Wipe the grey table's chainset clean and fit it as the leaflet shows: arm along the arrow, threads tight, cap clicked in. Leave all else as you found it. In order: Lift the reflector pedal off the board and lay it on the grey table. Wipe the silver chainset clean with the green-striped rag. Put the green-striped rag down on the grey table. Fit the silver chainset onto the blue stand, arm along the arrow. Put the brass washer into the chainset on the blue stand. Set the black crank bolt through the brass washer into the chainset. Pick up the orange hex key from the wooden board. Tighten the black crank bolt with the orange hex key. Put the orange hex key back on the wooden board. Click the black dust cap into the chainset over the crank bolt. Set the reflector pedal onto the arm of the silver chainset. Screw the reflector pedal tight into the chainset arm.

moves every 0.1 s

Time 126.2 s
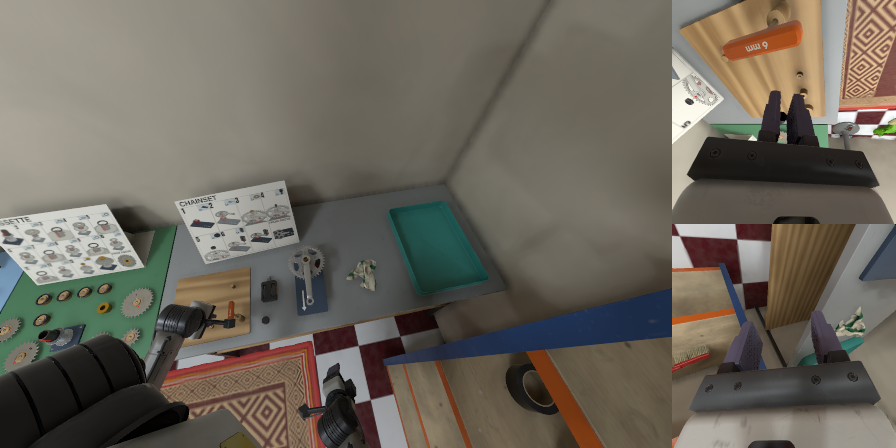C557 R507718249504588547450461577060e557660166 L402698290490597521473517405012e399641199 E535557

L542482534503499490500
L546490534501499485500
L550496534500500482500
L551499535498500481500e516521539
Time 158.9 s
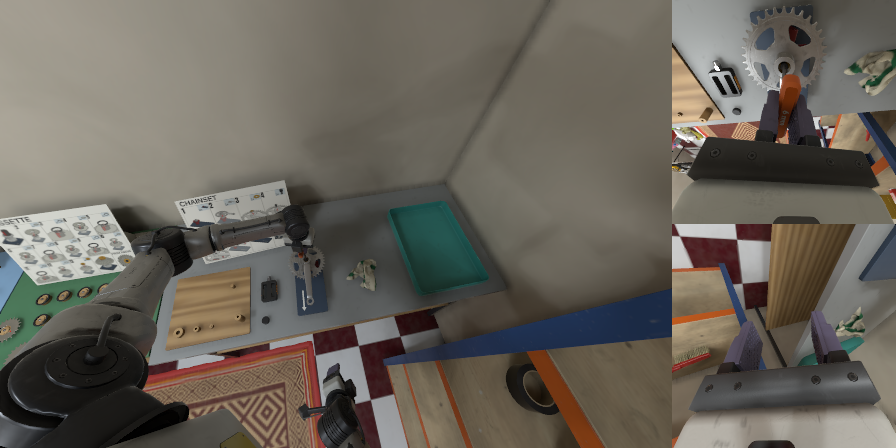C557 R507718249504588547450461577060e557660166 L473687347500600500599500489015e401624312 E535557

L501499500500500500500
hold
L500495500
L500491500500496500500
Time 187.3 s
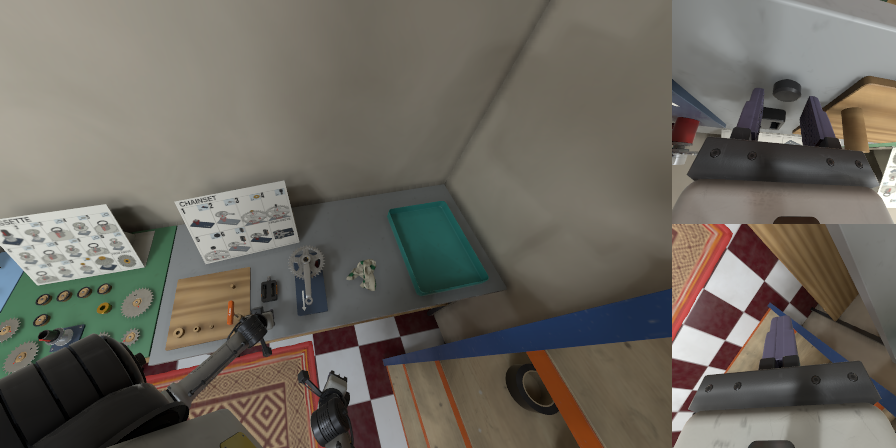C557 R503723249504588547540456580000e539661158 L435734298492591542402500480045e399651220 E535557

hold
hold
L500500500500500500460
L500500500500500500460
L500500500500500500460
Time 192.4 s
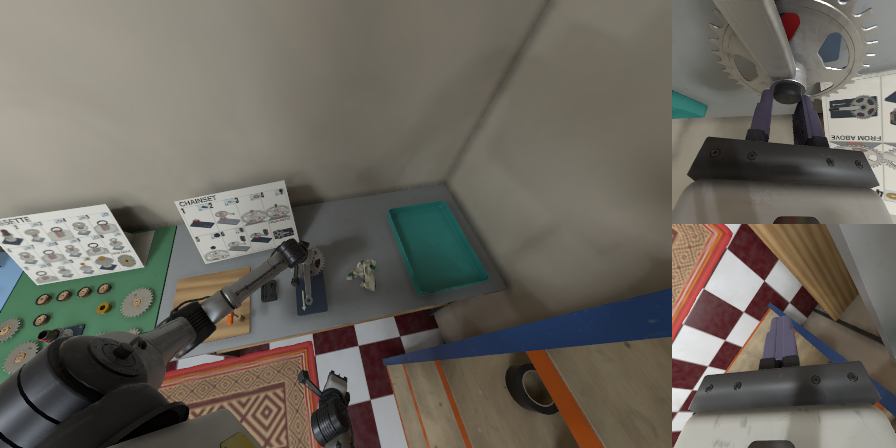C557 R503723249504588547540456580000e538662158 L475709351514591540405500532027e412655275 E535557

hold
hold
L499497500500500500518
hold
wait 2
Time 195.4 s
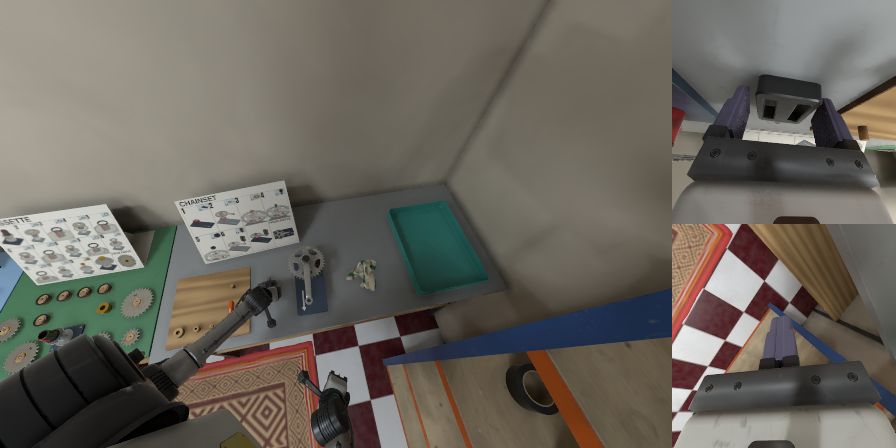C557 R502723249504588547540456580000e539661158 L436735320492591540402500481075e400655240 E535557

hold
hold
L500499500500500500460
L499500500500500500460
L499500500500500500460
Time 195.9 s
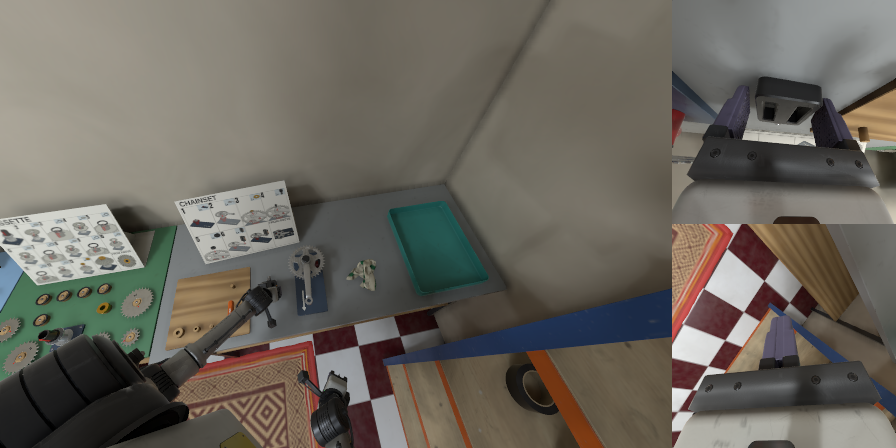C557 R503723249504588547540456580000e539661158 L436735320492591540402500481073e400655240 E535557

L500500500500500500460
L500500500500500500460
L500500500500500500490
L500498500500500500490
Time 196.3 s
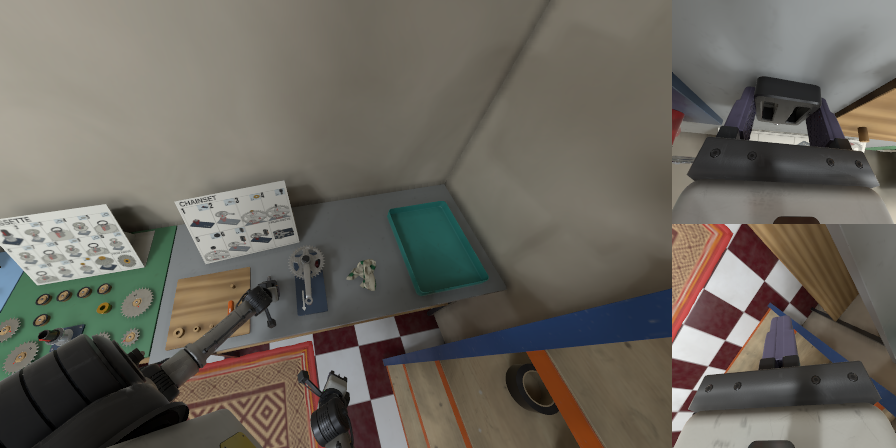C557 R503723249504588547540456580000e539661158 L435735320492591540402500481061e400655240 E535557

L501491499500500500490e494497501
L500482499
L500473497
L500469496
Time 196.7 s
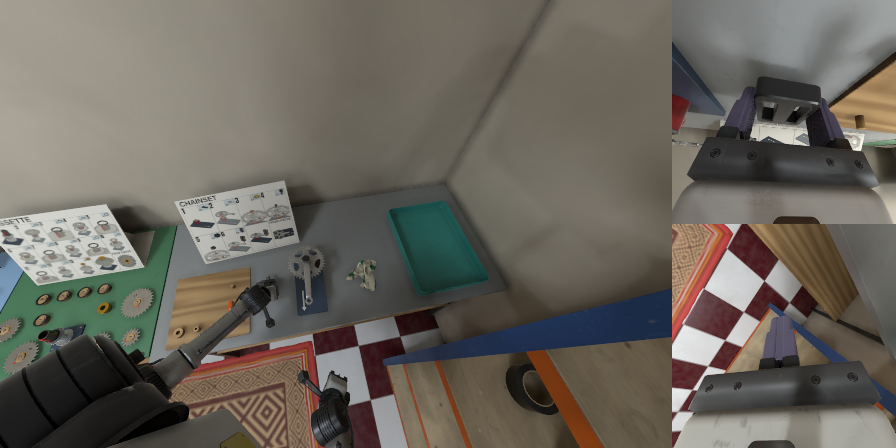C557 R503723249504588547540456580000e539661158 L436728319492591540402500481061e396653239 E535557

L501480497
L500493499
hold
L500500500
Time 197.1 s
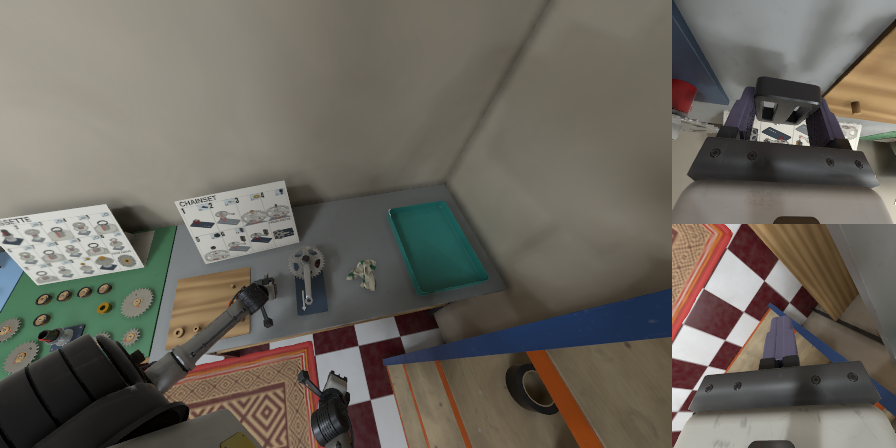C557 R503723249504588547540456580000e539661158 L436722318492591540402500481061e395652237 E535557

hold
hold
L512491497501489491500
L523482494502478483500
L527479493502475480500
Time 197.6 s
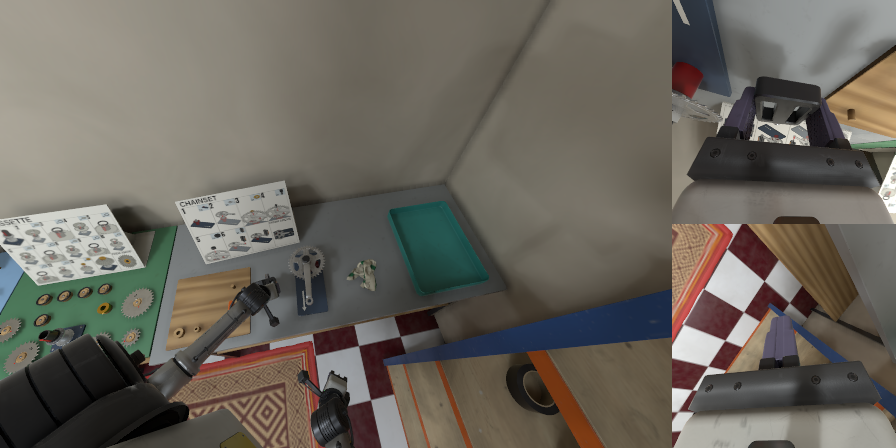C557 R502723249504588547540456580000e539662158 L441719317497591540407513465061e400654232 E535557

L526479493501475479500
L525479494499476478500
L526480494497477477500e525504482
L526480493494478477500
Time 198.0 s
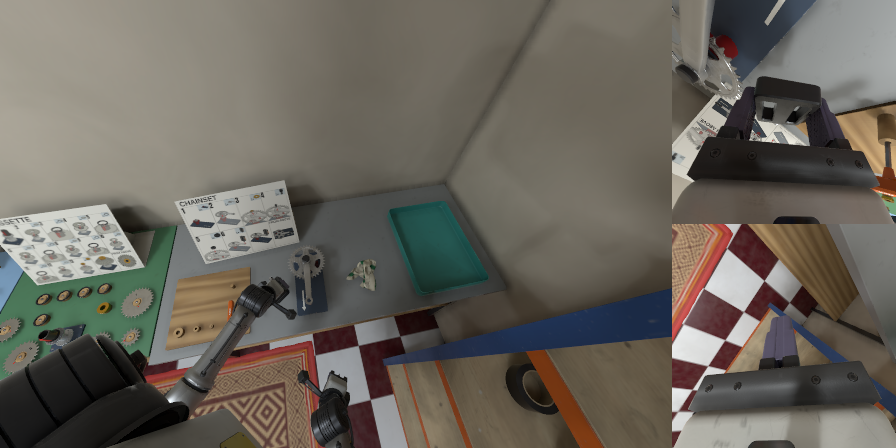C557 R503723249504588547540456580000e538661158 L451711314511591541430536438061e412657222 E535557

L524480493492479476500
L524482494491481475500
L524483494490483475500
L522483494489486475500
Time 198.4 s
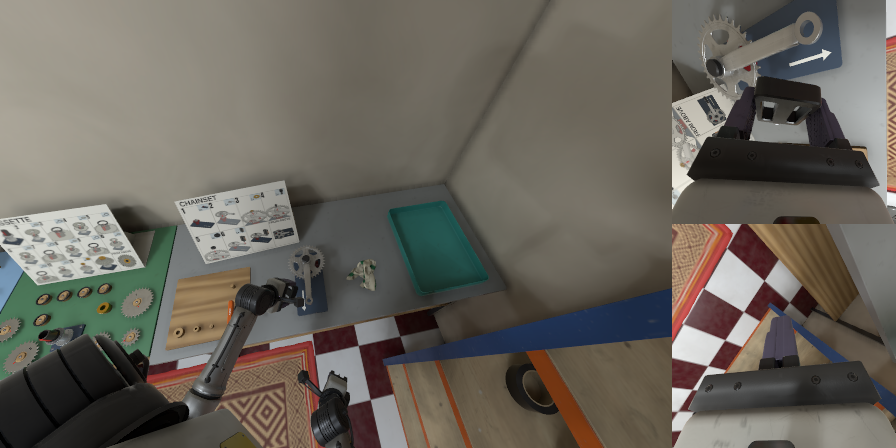C557 R503723249504588547540456580000e538661158 L463701311535587535474545415061e423658217 E535557

L520483494488488474500
L519485495487490472500
L518486495487492471500
L517486495487494472500
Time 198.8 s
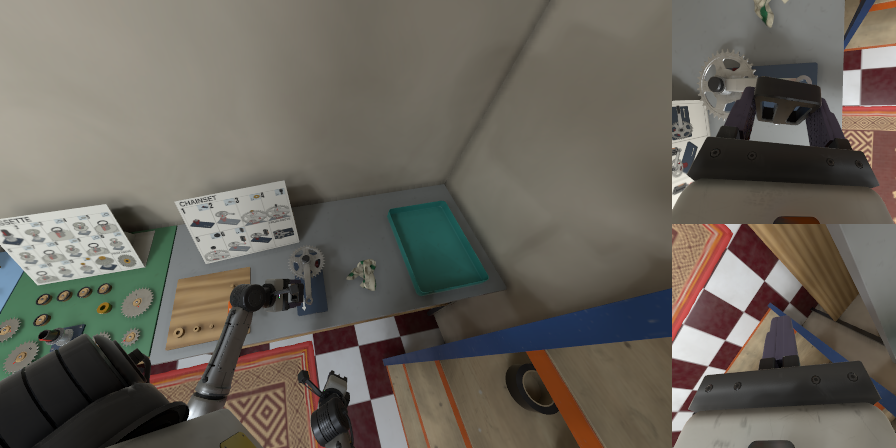C557 R503723249504588547540456580000e539661158 L471695309561574529503534406061e428658215 E535557

L517485495486495472500
L517485496484496471500
L515485496485497473500
L508490498491499484500
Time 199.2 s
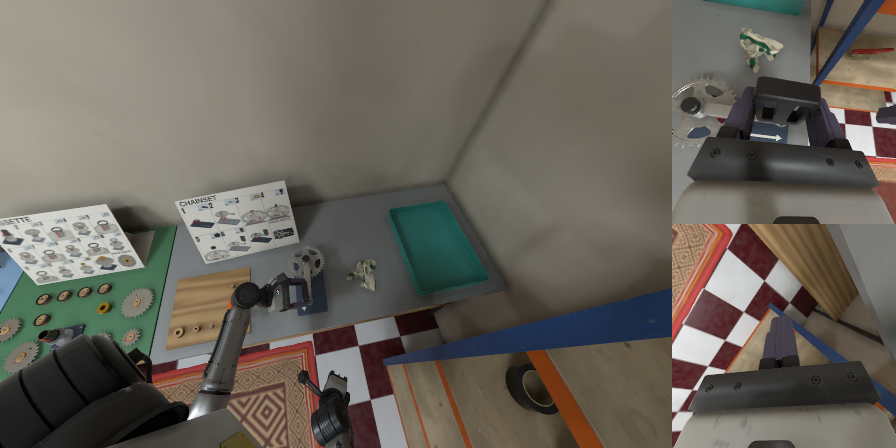C557 R503723249504588547540456580000e539661158 L479688307588544519520504402061e431659217 E535557

L503497499497500495500
L500500500
hold
L500501500
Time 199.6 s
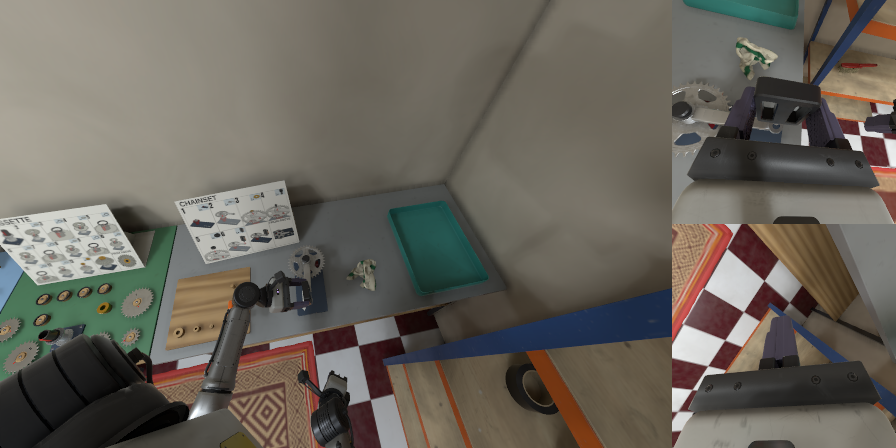C557 R503723249504588547540456580000e539661158 L480687306590541518520500402061e432659217 E535557

L499507499
L499513499500500499500
L499512499
L500509500
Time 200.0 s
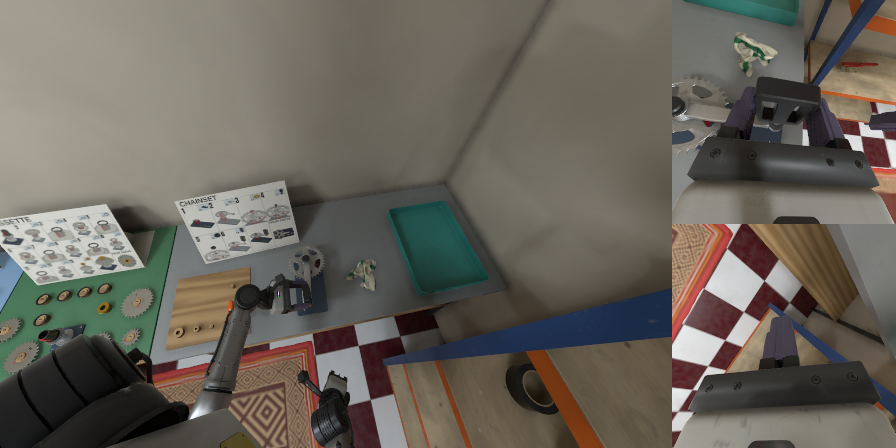C557 R503723249504588547540456580000e539661158 L479692306590540518520500402061e432659217 E535557

L500507500
L500505500
L501504500
hold
hold
L500502500501500500514
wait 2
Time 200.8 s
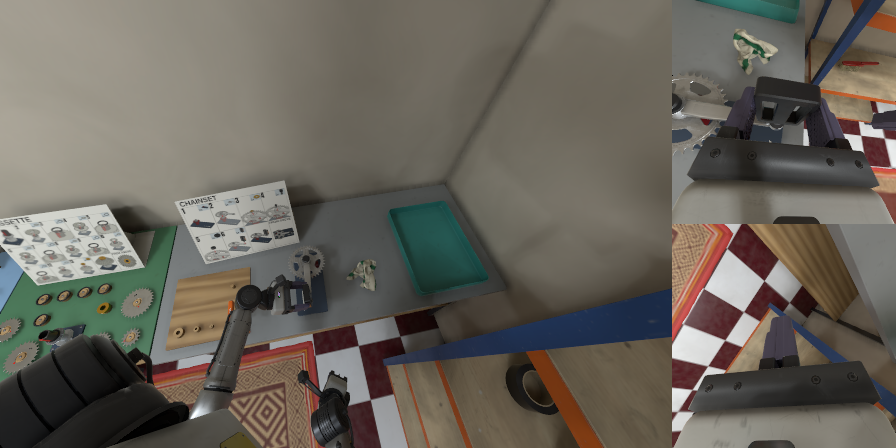C557 R503723249504588547540456580000e539662158 L479694306590540518520499402061e432659218 E535557

hold
hold
hold
L500499500500500500500
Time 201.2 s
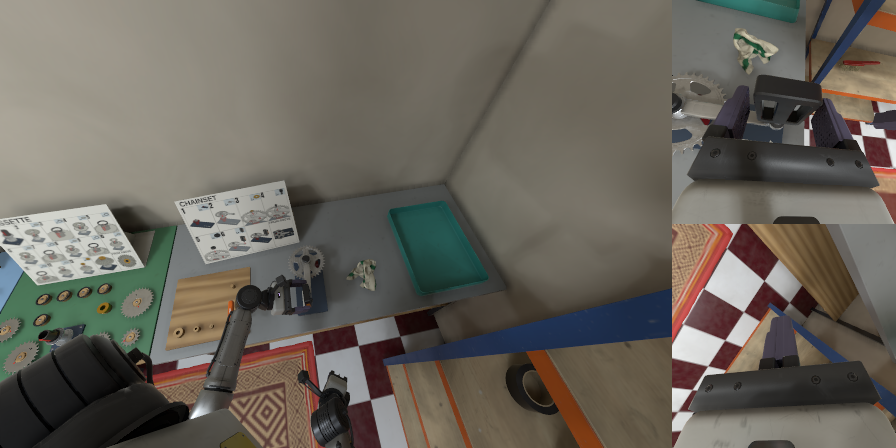C557 R503723249504588547540456580000e539661158 L479694306590540518520500402075e432659218 E535557

hold
L499490499
L496472499
L494463499501500503460
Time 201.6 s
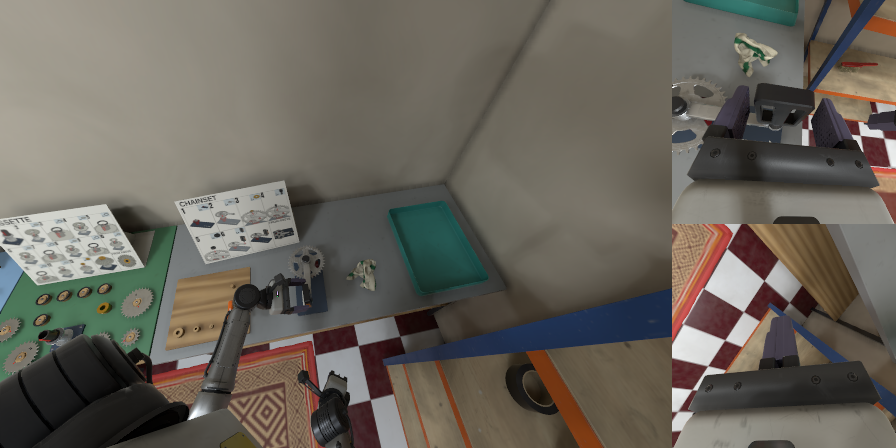C557 R503723249504588547540456580000e538661158 L479688306590540518520500402075e431659217 E535557

L494467499502500507460
L496478500503501514460
L496492500504501524500
L495501500506502530460
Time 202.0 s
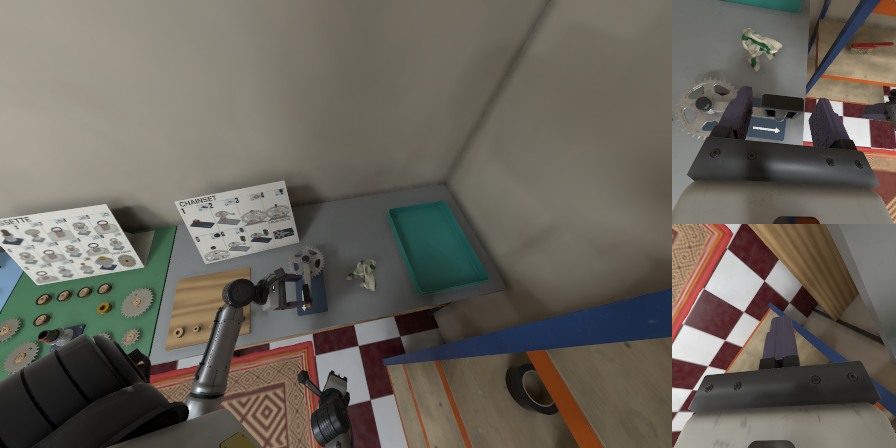C557 R502723249504588547540456580000e539661158 L476679305579559520518508402064e427658216 E535557

L494504501507504532460
L494504501507506532460
L494503501507508532460
L493502500503510531463
